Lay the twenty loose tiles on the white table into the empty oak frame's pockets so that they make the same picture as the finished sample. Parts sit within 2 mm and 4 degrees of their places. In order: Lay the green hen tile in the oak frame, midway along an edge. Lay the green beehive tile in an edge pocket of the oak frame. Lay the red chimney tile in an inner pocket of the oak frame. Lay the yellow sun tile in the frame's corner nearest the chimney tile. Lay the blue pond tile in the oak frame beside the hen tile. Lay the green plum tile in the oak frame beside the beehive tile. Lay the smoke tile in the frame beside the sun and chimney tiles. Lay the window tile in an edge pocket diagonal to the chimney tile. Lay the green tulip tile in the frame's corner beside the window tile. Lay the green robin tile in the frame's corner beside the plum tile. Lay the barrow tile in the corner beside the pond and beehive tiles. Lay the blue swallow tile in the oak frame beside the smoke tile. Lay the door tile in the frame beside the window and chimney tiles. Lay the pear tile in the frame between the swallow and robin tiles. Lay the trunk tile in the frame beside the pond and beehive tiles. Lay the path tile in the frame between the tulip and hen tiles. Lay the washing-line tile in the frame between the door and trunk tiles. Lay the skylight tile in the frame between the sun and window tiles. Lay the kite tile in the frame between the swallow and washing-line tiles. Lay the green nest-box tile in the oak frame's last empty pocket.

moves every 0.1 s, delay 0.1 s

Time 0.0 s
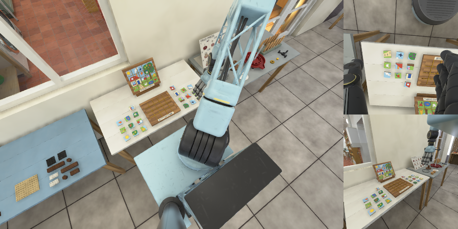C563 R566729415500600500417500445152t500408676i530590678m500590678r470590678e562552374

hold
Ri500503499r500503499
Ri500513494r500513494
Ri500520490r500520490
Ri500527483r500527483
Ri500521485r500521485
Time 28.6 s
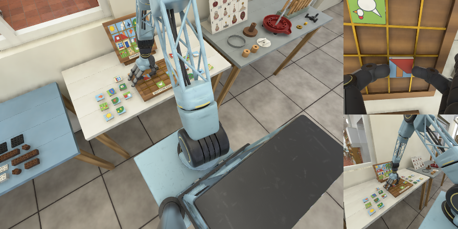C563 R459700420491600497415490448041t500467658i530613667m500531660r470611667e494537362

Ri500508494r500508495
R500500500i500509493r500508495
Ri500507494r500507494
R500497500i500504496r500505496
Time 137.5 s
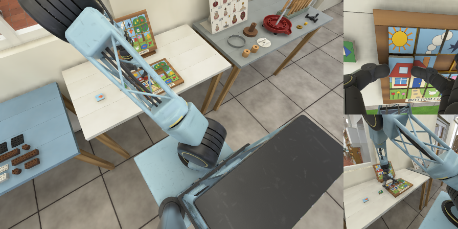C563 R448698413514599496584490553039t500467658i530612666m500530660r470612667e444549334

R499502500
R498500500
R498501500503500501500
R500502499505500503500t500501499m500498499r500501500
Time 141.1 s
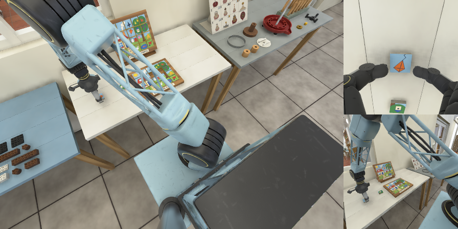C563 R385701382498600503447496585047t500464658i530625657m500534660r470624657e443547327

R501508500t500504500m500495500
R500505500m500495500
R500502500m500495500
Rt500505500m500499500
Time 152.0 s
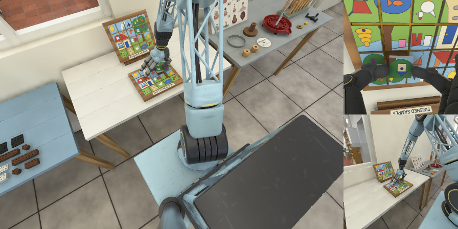C563 R480694433485599503415489448039t500467658i530612667m500530660r470612666e515535365

R502500500500499500500
R500500499
hold
R500502500
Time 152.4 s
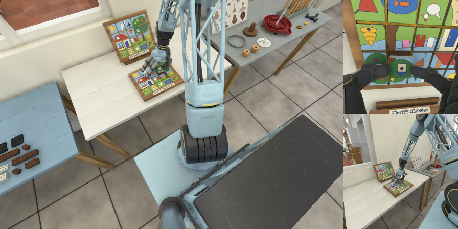C563 R481694433485599503416489447039t500467658i530612667m500530660r470612666e516535365

R500507500500500499500
R500510500501500498500
R500509500
R500506500
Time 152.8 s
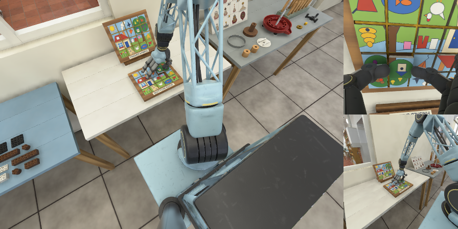C563 R481697433487599503416490447039t500467658i530612667m500530660r470612666e514536366

R500505500
R501503500
R502501499
hold
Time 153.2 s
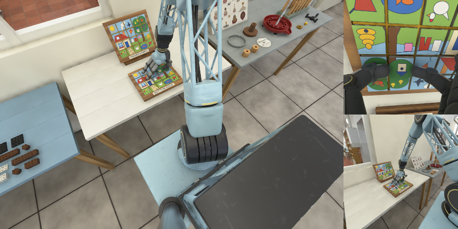C563 R482699433487599504416491447039t500467658i530612667m500530660r470612666e514537367

hold
Rt500501500m500499500
Rt500500501m500499500
Rt500499500m500501500
hold
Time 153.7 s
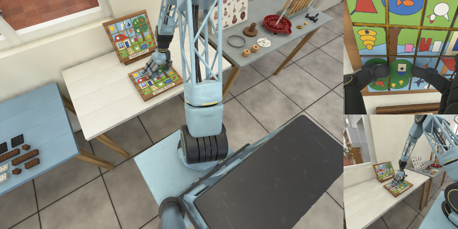C563 R482699433487599504416491447039t500468658i530612667m500530660r470612666e514537367

Rt500498500m500502500
Rt500498500m500502500
Rt500496500m500503500
Rt500496500
Rt500496500
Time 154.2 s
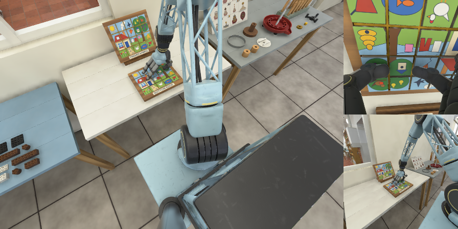C563 R482699433487599504416491447044t500466658i530612667m500533660r470612666e514537367

hold
hold
hold
R500497499
R500493499t500497504i500502498m500503503r500502499
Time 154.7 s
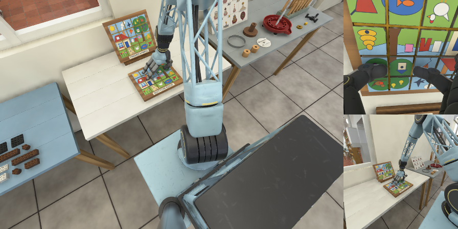C563 R482699433487599504416491447049t500462658i530612667m500534661r470612666e514537367

R500488498499500499500t500495509i500507495m500506508r500507495
R500483496t500492513i500509493m500505510r500509493e493490487
R498474493499500498500t500492514i500508493m500509514r500508493e491484479
R497464488499499496500t500492509i500505495m500511510r500506495
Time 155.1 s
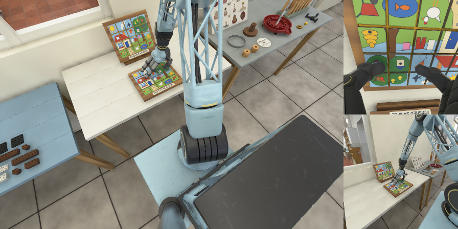C563 R482693431488599503416491447062t500455669i530620661m500541670r470620661e513534364

R498454482499499495500t500491505i500504497m500512506
R497449477499500495500t500493501m500508501
R497449474499500495500m500505500
R496452473498500496500t500498500
